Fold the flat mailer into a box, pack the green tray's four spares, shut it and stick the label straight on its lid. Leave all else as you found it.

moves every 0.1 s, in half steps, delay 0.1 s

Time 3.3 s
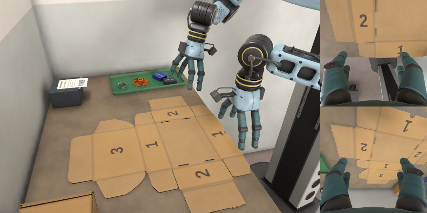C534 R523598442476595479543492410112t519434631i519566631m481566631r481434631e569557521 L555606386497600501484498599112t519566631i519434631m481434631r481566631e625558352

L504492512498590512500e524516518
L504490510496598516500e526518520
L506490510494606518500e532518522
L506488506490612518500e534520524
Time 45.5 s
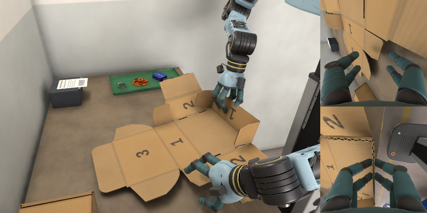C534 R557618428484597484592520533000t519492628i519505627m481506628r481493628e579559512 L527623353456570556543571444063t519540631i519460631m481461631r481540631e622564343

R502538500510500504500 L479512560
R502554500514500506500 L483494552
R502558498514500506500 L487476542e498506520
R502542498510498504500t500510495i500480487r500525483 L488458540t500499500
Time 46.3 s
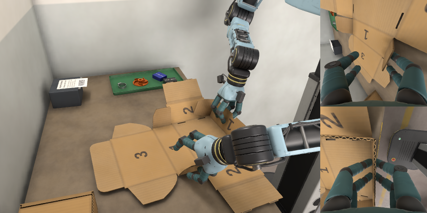C534 R557628428480598492591521534000t519492628i519506628m481505628r481492628e580562506 L521618370456571555543571444064t519541631i519460631m481461631r481540631e620566350

R502500500 L473498580t500498501
L473516574
L477530564t500497500
L483536550
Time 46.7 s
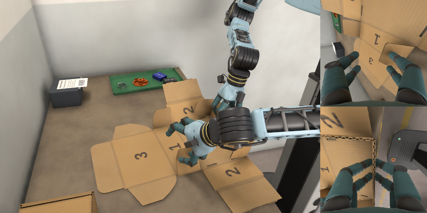C534 R557628428480598493592521534000t519492628i519505628m481505628r481492628e580562506 L516617383457571556543571444064t519540632i519460631m481461631r481540631e616567355

L490536536
L496526520
hold
Lt500501500
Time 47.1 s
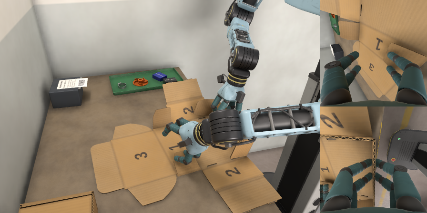C534 R557628428480598493592521534000t519492628i519505628m481505628r481492628e580562506 L514623388457571556543571444061t519538631i519460631m481461631r481540631e613567359

hold
Lt500502500
hold
hold
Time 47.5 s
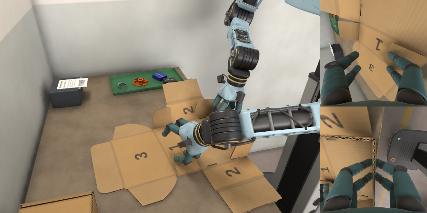C534 R557628428480598493592521534000t519492628i519505628m481505628r481492628e580562506 L514623388456571556543571444062t519538631i519460631m481461631r481540631e613567359

L506480490t500502500
L512464478500502500500
L521452454
L527456434
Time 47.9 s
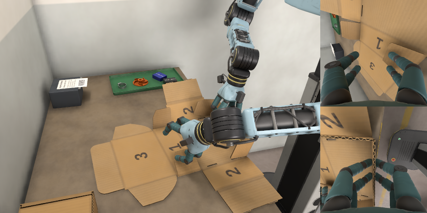C534 R557628428480598493592521534000t519492628i519505628m481505628r481492628e580562506 L515620386457571556543571444063t519540631i519460631m481461631r481540631e614567358

L531474420e526498464
L533490414t500502500i500499500m500498500r500502500
L543490411t500501500
L553476405t500502500i500497500m500497500r500503500
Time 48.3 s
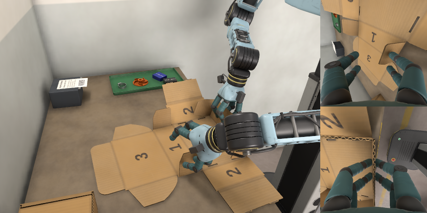C534 R557628428480598493592521534000t519492628i519505628m481505628r481492628e580562506 L520616374457571556543571444065t519541631i519460631m481460631r481540631e618567352

L563464401
Rt500510496m500479486 L569458401500504500500t500502500i500497500m500497500r500503500
R502494502498500500500 L581462411500510500500r500502500
R502486502496500498500 L593466425500518500500t500502500i500498500m500497500r500502500
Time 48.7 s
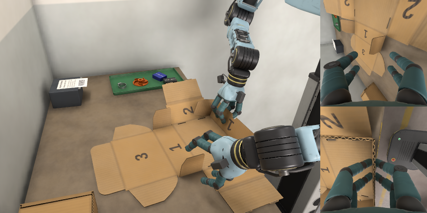C534 R557628428480598493592521534000t519492628i519505628m481505628r481492628e580562506 L530610358457571556542571443069t519543631i519457631m481458631r481543631e627565344

R502472502492500498500 L607474443500528500500e562478463
R500462502490498496500 L617480455500534500500t500502500i500497500m500498500r500502500
R500456502488498496500 L620484463500538500500t500502500
R500456502488500496500 L616492467500538498500
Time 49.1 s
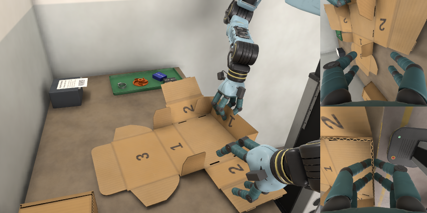C534 R557624428482598489592521534000t519492628i519505627m481506628r481493628e580562508 L547606348465571562534571438073t519545631i519455631m481455631r481544631e638561338

R502464502 L586522473502528498500m500499500
R500474502494500498500 L550556481
R500484502i500481488r500526482 L518580494
L502584510
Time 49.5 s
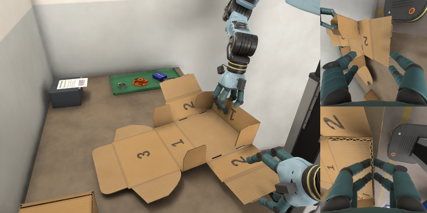C534 R557618428484597484592521533000t519492628i519505627m481506628r481493628e579560511 L561611343475570567524571434075t519546631i519454631m481455631r481545631e645558334

R500498502498500500500 L492570530
R502502500 L487554546
R504520500504500502500 L481534560
R504538500510500504500 L477514568
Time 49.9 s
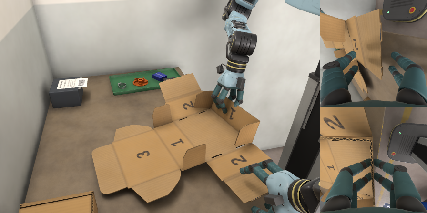C534 R557618428484597484592521533000t519492628i519505627m481506628r481493628e579560512 L559622348476570567524571434075t519546631i519454631m481455631r481545631e641560337

R502554500514500504500 L475488572
R502556500514500506500 L475464572
R502542500512500504500 L477440572
L477424574e504508518
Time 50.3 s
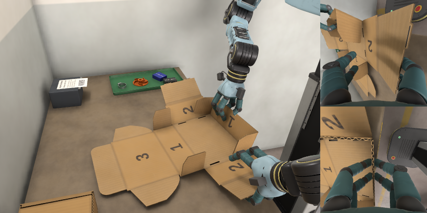C534 R557627428481598491592521534000t519492628i519505627m481505628r481493628e579562508 L555620359476571566525571434075t519546631i519454631m481455631r481546631e640563341

R502508502 L473420582
L471426590
R502500502500498500500 L469442592t500499500r500499500
L469458590
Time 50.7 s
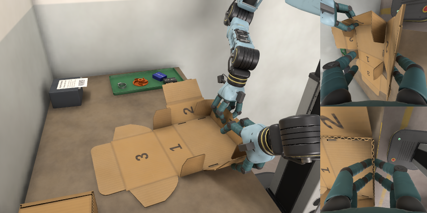C534 R557628428480598493592521534000t519492628i519505627m481505628r481493628e580562506 L550608372476571566525570433076t519547631i519454631m481455631r481547631e640564344

L471474588
L473484582r500498500
L479492566
L488496538
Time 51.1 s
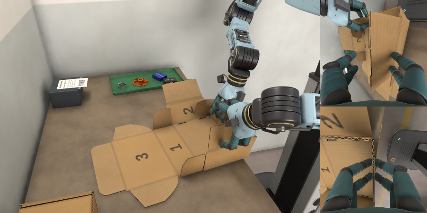C534 R557628428480598493591521535000t519492628i519505627m481505628r481493628e580562506 L545604386476571566525570433076t519546631i519454631m481455631r481547631e635566348

L508496482e508498498
L529496428t500498501r500497500
L543498387
L550500367t500499500
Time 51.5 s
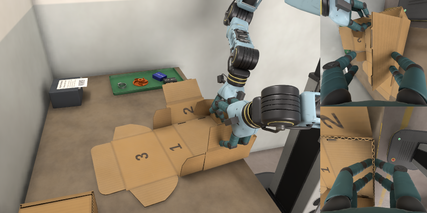C534 R557628428481598492592521535000t519492628i519505627m481505628r481493628e580562506 L546603382476571566525571434075t519546631i519454631m481455631r481546631e636566348

L542494369496500500500t500496500i500506500m500507500r500493500
L527484380492500498500t500493500i500510500m500511500r500489501
L503478416484500494500t500492500i500512500m500513500r500488500e490484462
L481476454476500492500t500498500i500503500m500503500r500496500
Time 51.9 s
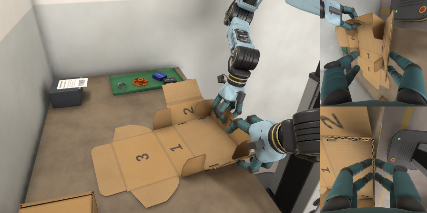C534 R557628428480598493591521535000t519492628i519505627m481506628r481493628e580562506 L552602362476572565525569432064t519541632i519460632m481461631r481539631e641562339

L464480488472500490500i500498500m500497500r500503500
L456482507468500490500t500499500i500499500m500497500r500502500
L454484517468500488500
L454486521468500488500t500495500i500503500m500503500r500497500
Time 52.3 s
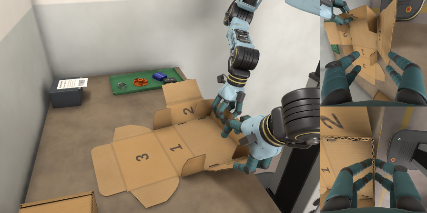C534 R557628428480598493591521535000t519492628i519505627m481506628r481493628e580562506 L547599359481583553529556423061t519539631i519462632m481462631r481538631e635561335

L452490523468500488500t500495499i500508499m500508499r500491499
L452494527468500486500t500489498i500518497m500518497r500482497
L452500529468502484500t500484496i500526493m500526493r500474493
L450506533468502482500t500487497i500521494r500479494
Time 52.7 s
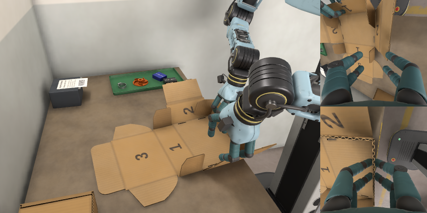C534 R557628428480598493591521535000t519492628i519506628m481505627r481492628e580562506 L539598362488592537532539414042t519531630i519473630m481473630r481527630e623560335

L450514537468502480500t500502502i500493502m500493502r500507502
Ri500479488 L449520543468502478500t500506503i500488504m500488504r500513504
Rt500508496m500480487 L449528547468502478500t499507504
Ri500478487 L451532545470502478500t499501503i500496502m500495502r500505502
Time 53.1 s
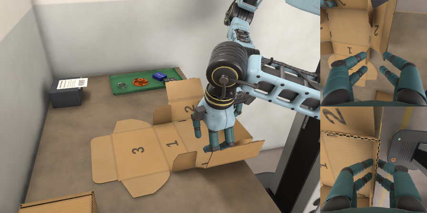C534 R557628428480598493592521534000t519494628i519507628m481504627r481491629e580562506 L531600367501598520535518408037t519529631i519476630m481476630r481524630e606559339

Ri500477487m500481488 L460528538476502482500t499498502m500499501
Rt500507497 L470522530482502486500t499496500
L484512518490502492500t500495499
Ri500477486 L494506510t500495499
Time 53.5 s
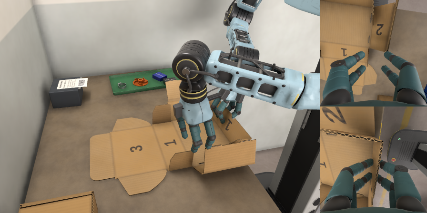C534 R556628428480598493592521534000t519494628i519507628m481504627r481490629e580563506 L525605373513599506535501406040t518530633i519473631m481473631r481527631e592555347

Lt500496499
L502502502500500502500t500496499
Rr500529481
L502500500
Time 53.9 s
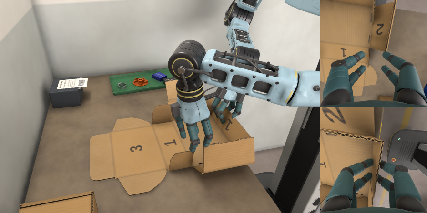C534 R557628428480598493592521534000t519494628i519507628m481504627r481490629e580562506 L524605373513599505535500406037t519527631i519474632m481474631r481527631e590555349

hold
Rt500511495i500472482m500477484r500534474 L496500502500502498500t499498500m500501500r500499500
Rt500511494i500471481m500476483r500535473 L488498506496508492500
Ri500471480m500476482 L474504512490516486500t500497499i500505499m500504499r500496499
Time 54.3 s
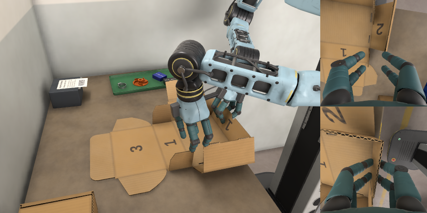C534 R557628428480598493592521534000t519494628i519507628m481504627r481491629e580562506 L524605373514599504534499406036t519526631i519474632m481474631r481527631e590555349

Rr500534474 L460514518486524480500t500494498i500511497m500510497r500490497
L460532518486522480500t500490497i500516495m500515495r500485495
Rt500513494i500473482r500533474 L474552512t500488496i500519493m500519494r500481494
Rt500514493i500475482m500474481 L490568506t500494499i500508498m500508498r500492498
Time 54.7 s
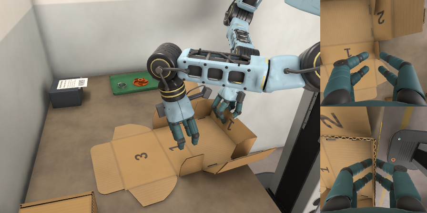C534 R557629428480598493592521534000t519492628i519505628m481505628r481492628e580562506 L518608376525597496523490403017t518518629i519485628m481484628r481516628e579548356

Rr500532475 L500576500498502500500t500506503i500490504m500491504r500509504
L504570498
L502556498
L502538500t500500501i500498501m500497501r500502501
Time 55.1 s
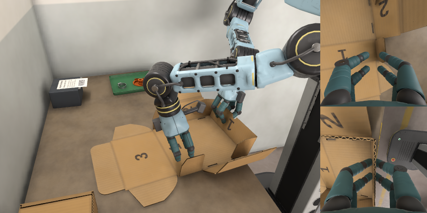C534 R557628428480598493591521535000t519492628i519505628m481505628r481492628e580562506 L517620376527596494521488403023t518520631i519481631m481481630r481519630e574544364

L502520502t500498500i500501500
L502508502t500497499i500505499m500504499r500496499
Lt500489496i500517494m500517494r500483494
Lt500496499i500505499m500505499r500495499
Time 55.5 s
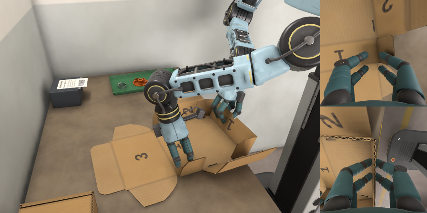C534 R557628428481598492591521535000t519492628i519505628m481505628r481492628e580562506 L517624376526596494521488403020t518519631i519482631m481481631r481519631e573542367

L504498500t500489496i500515494m500515494r500485494
Lt500500501i500501501m500501501r500499501
Lt500504502i500494503m500494503r500506503
Lt500504502i500495503m500495503r500505503
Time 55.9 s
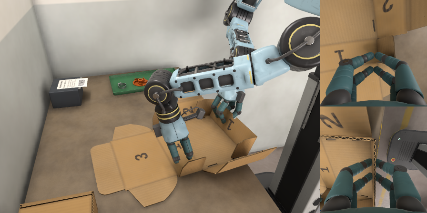C534 R557628428481598493591521535000t519492628i519505628m481505628r481492628e580562506 L517624376526596494521488403001t518511629i519493628m481492628r481508628e573542368

L502498502t500497499i500504499m500504499r500496499
Rt500511495i500478486m500477485r500529479 Lt500497501i500501501m500502501r500498501
Rt500509496i500480488m500480487r500527481 Lr500499501
Rt500508496i501482489m500482488r500525483 Lt500499500i500502500m500502500r500498500
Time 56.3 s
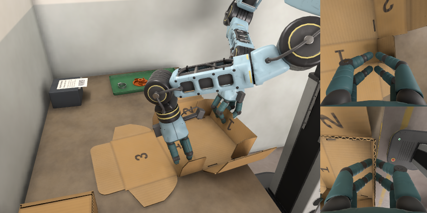C534 R557628428481598493591521535000t519492628i519505628m481505628r481492628e580562506 L517624377526596494521488403004t518511630i519491630m481491630r481509630e573541368

Rt500507497i501483490m501483489r500524484 Lt500490495i500516493m500515493r500484493
Rt500504498i500491495m500491495r500513493 Lt500496500i500503501m500503501r500497501
Rt500501500i500499500m500499500r500501500 L504498502i500501502m500501502r500499502
Rt500499500i500501500m500501500r500499500 Li500500502m500501502r500499502
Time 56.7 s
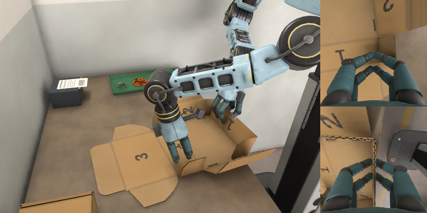C534 R557628428480598493591521535000t519491629i519506628m481506628r481492628e580562506 L517624377526596494521488403000t518508630i519494630m481493630r481507630e573541368

Lt500496500m500503500r500497500
Rt500499500i500501500m500501500r500499500 Lt500495498i500507497m500508497r500492497
Rt500498500i500502500m500502500r500498500 Lt500486493i500521488m500521488r500479488
Rt500497500r500498500 Lt500492496i500514493m500514493r500486493
Rt500498500 Lt500498499i500505498m500505498r500495498
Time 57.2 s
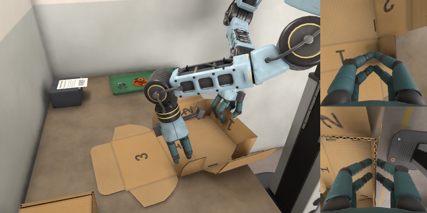C534 R557628428481598493591521535003t519489629i519509629m481509628r481489629e580562506 L517624377526596494521488403000t518506630i519495631m481495631r481505631e573541368

Ri500503500m500503500 Lm500504498r500496498
Lt500499499i500504498
Rt500495501i500508501m500507501r500494501 L502498500500500502500
Rt500493502i500508502m500508502r500493502 L506496500498500508500
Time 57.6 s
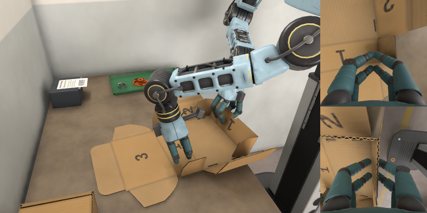C534 R557628428481598493591521535008t519487629i519511629m481511628r481488629e580562506 L517624377526596494521488403000t518507631i519495631m481494631r481506631e573541368

R504494500500502500500t500492502i500509502m500509502r500492502 L512494500496500518500m500504498
R508482500500504500500m500507502r500494502 L520490502494500528500r500496498
R512462502500508500500t500494500i500507501m500507501r500493501 L528488504492500538500
R518442504500512500500 L534488506489500546500
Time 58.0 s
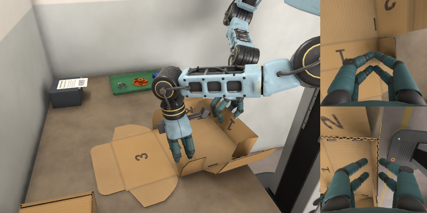C534 R557627428481598493592521534024t519479631i519520631m481520631r481480631e580562506 L518623377516598491522488403000t518508630i519495631m481493631r481506631e579548362

R516426510500520500500t500494500i500506500m500506500r500494500e510500506 L536490508487500550500
R508414514500530498500e510500504 L538492508487500554500
R486414522498542494500i500504500m500504500r500496500e506502502 L536494508487500554500i500503498
R462422528496556490500e500502498 L536496510489500554500
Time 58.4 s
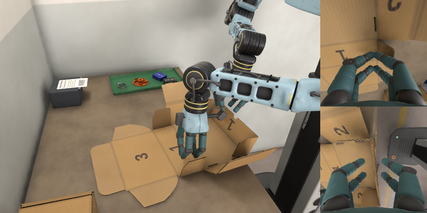C534 R559615430480598494595520522036t519473631i519526631m481526631r481474631e581562508 L523622378488598484526487404000t518508630i519495631m481494631r481506631e594558352

R440434531496566488500e496502494 L534498510489500552500
R426442535496570488500e492502488 L532502510489502548500
R420448535496572486500 L528504508489502542500
R418452535494572486500 L524504506492500534500
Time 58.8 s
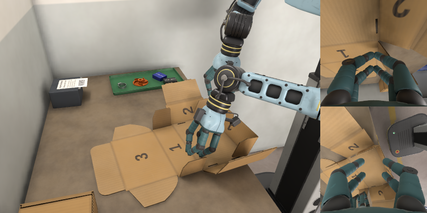C534 R549604435486599498598514486039t519473631i519527631m481528631r481472631e581562507 L527621379461589478529489405000t518507630i519494630m481494631r481506631e608562346

R418458531496572486500 L518502504494500526500m500503498
R420468523498572486500
R422478513500570486500 Lr500497498
R424488503502570486500
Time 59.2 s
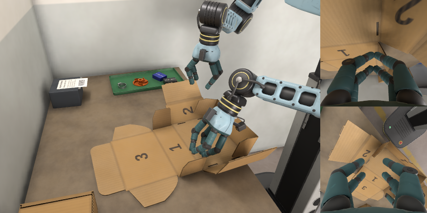C534 R536598439494600500585505448039t519473631i519528631m481528631r481472631e578563503 L530622380449582475530490405000t518507630i519494630m481493631r481506631e614564344

R424498493506570484500 Lr500497498
R426508485508570482500
R428514479508568482500
R432518477508568482500
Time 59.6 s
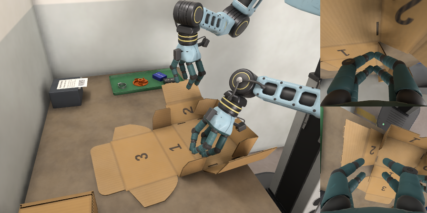C534 R523598438505600503558500419039t519473631i519528631m481528631r481472631e572563492 L530622380449582475530490405000t518507630i519494630m481493630r481506630e614564344

R440516477508560486500
R452512481508548488500
R468508488504532492500
R484504494502518496500
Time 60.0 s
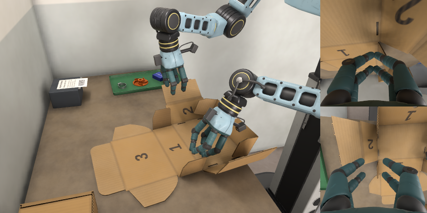C534 R514600435516599505529500404039t519473631i519528631m481528631r481472631e564559481 L530622380449582475530490405000t518507630i519494630m481493630r481506630e614564344

hold
hold
R500498502500500502500
hold
hold
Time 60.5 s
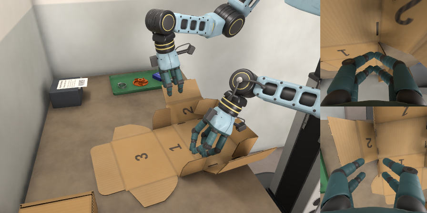C534 R512601434517598504524500403039t519473631i519528631m481528631r481472631e563558478 L530622380449582475530490405000t518507630i519494630m481493630r481506630e614564344

hold
R492508494500496498500i500499500m500499500r500501500 L504486502t500499500i500503499m500502499r500498499
R478518484502490496500i500500501m500500501 L506472504t500502500i500498500m500498500r500502500
R460534468502484492500t500505500i500493499m500493499r500508499 L510454506t500505501i500493501m500494501r500506501
R449550459504478490500t500503500i500497500m500496500r500503500 L510440508502500498500t500508501i500490501m500490501r500510501
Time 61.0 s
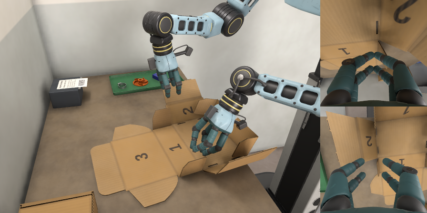C534 R510603433519598505527500404038t519473631i519527631m481527631r481473631e561557477 L530619380449582475530490405000t518509630i519493630m481492630r481508630e615563344

R456564465502482492500t500507498i500488497m500488497r500511497 L510438504504500494500m500492501r500508501
R470574478502486496500t500502500i500499500m500499500r500501500 L508442500506498486500t500506500i500493500m500493500r500507500
R488576490t500504500i500494499m500494499r500506499 L508452496510496478500
R496572498t500498501i500502501m500502501r500497501 L506462494514494472500t500504500i500495500m500496500r500505500
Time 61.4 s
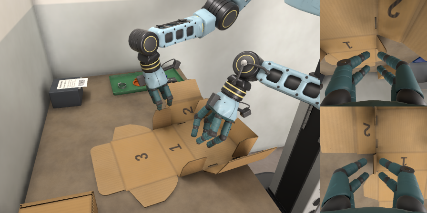C534 R503613427523597509536500407025t519478630i519520630m481520630r481480630e553548467 L531610381453585477530491405016t518517631i519484631m481483631r481516631e614563342

R500560500t500502500i500496500m500496500r500503500 L504470490516494466500t500503500r500503500
R502544502t500499500i500502501m500502501r500498501 L502476486518494462500t500504500i500495500m500496500r500505500
R502526500t500505499i500494499m500494499r500506499 L500478484521494458500r500503500
R502512498t500504501i500498501m500498501r500502501 L500480484521494458500t500504500i500496500m500495500r500504500
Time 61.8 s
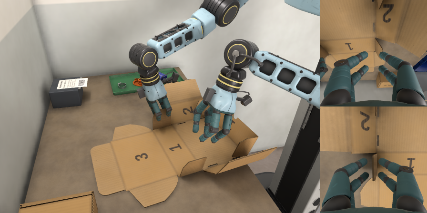C534 R503623427523597509537500407024t519479631i519519630m481519630r481481630e551544462 L532605379470594484532494405025t518521631i519479631m481480631r481521631e610562342

Rr500503501 L500482482521494456500i500497500
R504498498t500501500i500497500m500498500r500502500 L500484482521494456500t500505500i500496500m500495500r500504500
R506498498t500510496i500483494m500483494r500516494 L500486482521494456500
Rt500505500i500495500m500495500r500504500 L500488484521494458500t500503500i500496500m500497500r500504500
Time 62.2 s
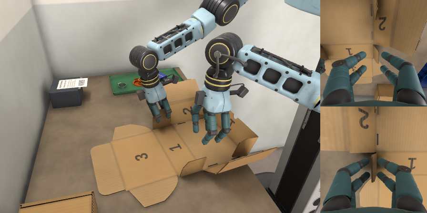C534 R503624427522597509537500407016t519483631i519515631m481516631r481484631e551543460 L533603376495600495534497406034t518525631i519475631m481475631r481525631e604560344

R506498498t500503501i500498501r500502501 L502488486518496466500t500502500
Rt500500502i500501503m500506503r500494503 L502490490514496474500
R504498498t500503500i500498501 L502494494508498484500
Rt500505500i500496500
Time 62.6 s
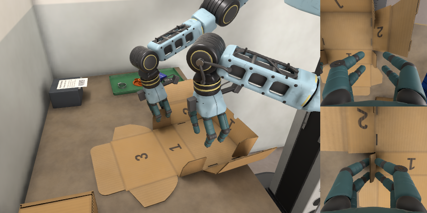C534 R503624426522597509537500407005t519488631i519510631m481512631r481487631e551543460 L533601374514599506536500407039t518528631i519472631m481473631r481528631e598558345

R504496500t500505500i500495500 L502498500
Rt500501500i500497499m500496499r500503499
R506496502498500506500t500510495i500483491m500481492r500519492
R510496504496500512500t500519488i500471480m500469482r500531482
